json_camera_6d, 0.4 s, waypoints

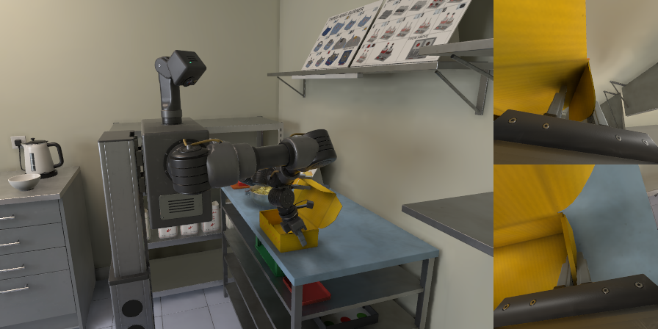R 212 293 1256, 43 84 33, 29 22 -93, 6. L 263 77 1403, 95 11 -30, 4 -97 -23, 34. Base. Camera 1479, -1 -97 -25
{"right": {"position": [0.212, 0.293, 1.256], "rotation": [0.857, -0.493, 0.149, 0.289, 0.221, -0.931], "gripper": 0.006}, "left": {"position": [0.263, 0.077, 1.403], "rotation": [0.319, -0.206, 0.925, 0.039, -0.972, -0.230], "gripper": 0.034}, "base": [0.000, 0.000, 0.000]}

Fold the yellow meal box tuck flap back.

{"right": {"position": [0.209, 0.285, 1.288], "rotation": [0.854, -0.497, 0.151, 0.290, 0.214, -0.933], "gripper": 0.000}, "left": {"position": [0.202, 0.036, 1.406], "rotation": [0.338, -0.095, 0.936, 0.304, -0.931, -0.204], "gripper": 0.036}, "base": [0.000, 0.000, 0.000]}
